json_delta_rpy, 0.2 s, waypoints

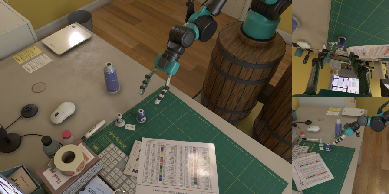R 293 745 101, -6 74 -67, -100 -8 0, 64. Camera -102 1187 834, 43 -45 -78, -73 -69 0

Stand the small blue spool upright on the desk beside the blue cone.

{"arm": {"position": {"x": -0.8, "y": 8.0, "z": -9.6}}}
